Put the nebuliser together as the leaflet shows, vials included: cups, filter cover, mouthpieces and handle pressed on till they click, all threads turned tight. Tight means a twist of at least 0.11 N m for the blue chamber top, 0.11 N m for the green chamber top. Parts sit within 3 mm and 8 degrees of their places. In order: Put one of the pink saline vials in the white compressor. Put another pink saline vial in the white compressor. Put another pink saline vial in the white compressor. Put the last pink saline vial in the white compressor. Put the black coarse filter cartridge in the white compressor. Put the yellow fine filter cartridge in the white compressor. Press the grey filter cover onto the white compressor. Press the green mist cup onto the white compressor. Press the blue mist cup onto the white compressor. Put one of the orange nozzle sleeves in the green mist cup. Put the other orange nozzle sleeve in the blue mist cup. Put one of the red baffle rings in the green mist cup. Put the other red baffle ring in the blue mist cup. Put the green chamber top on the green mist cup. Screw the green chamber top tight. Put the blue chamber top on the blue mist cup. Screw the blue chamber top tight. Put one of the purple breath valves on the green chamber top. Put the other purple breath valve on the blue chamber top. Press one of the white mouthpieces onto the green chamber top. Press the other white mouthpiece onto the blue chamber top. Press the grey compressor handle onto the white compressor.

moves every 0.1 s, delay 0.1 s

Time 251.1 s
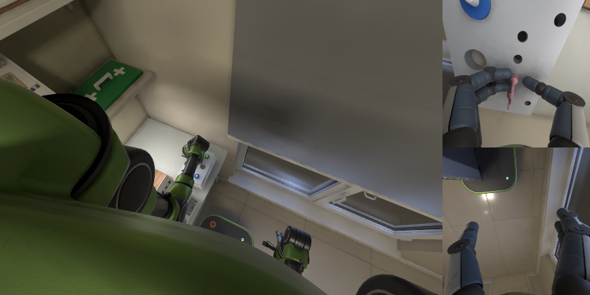C563 R563732237504599510542489590126t500425646i512574647m488574647e534642175 L460738354503600497405504530016t500518631i512485631m488485631e456657269 E525562

L494456498i500496500
L486459495t500500499
L471468492
L454480488
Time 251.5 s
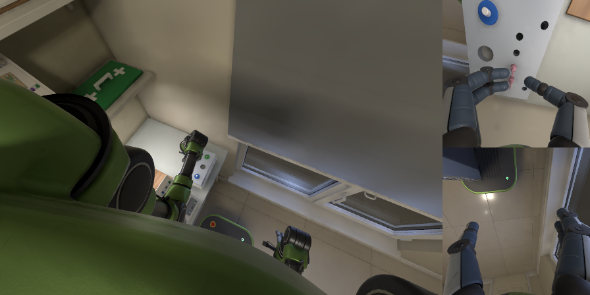C563 R563732237504599510542489590126t500425646i512574647m488574647e534642175 L457725353503600497405504530022t500520630i512481631m488481631e455657265 E525562

L439491484
L429500481501499501500
L423506479
L420510479501498502500
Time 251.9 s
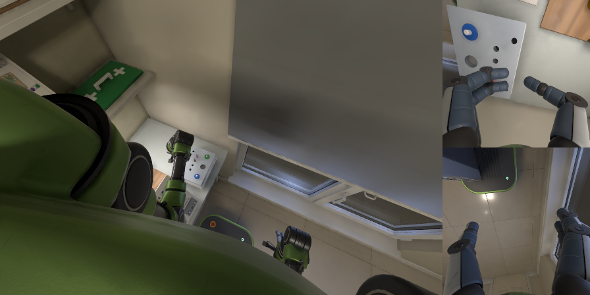C563 R563732237504599510542489590126t500425646i512574647m488574647e534642175 L438722349504600497405505529022t500520630i512481631m488481631e456656259 E525562

L419511479501498502500
L419512478501498503500
L419512478
L418512478501499503500
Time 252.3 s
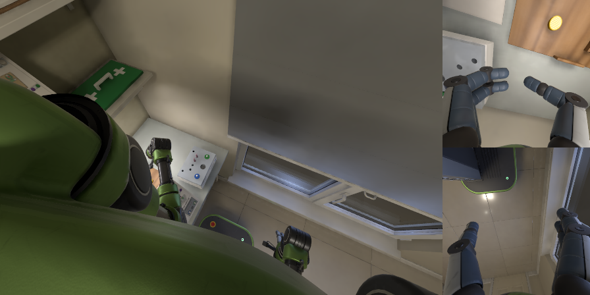C563 R563732237504599510542489590126t500425646i512574647m488574647e534642175 L412725342503600498404504527022t500520630i512481631m488481631e459656260 E525562

L418512479501499503500
L418512479501498503500
L418512479
L419511479501498502500
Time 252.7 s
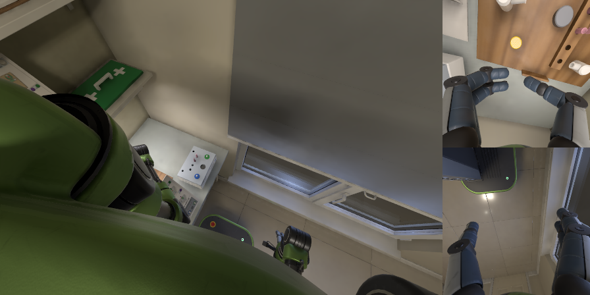C563 R563732237504599510542489590126t500425646i512574647m488574647e534642175 L386729336502600499403502526022t500520630i512481631m488481631e456657268 E525562

L423511480
L430511482501499502500
L442515485
L457521488
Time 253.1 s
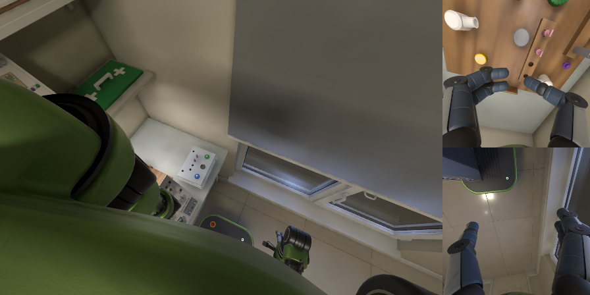C563 R563732237505599510542489590126t500425646i512574647m488574647e535642175 L362733330501600500403501525022t500520630i512481631m488481631e444656276 E525562

L473523492
L486521496
L495516498
hold
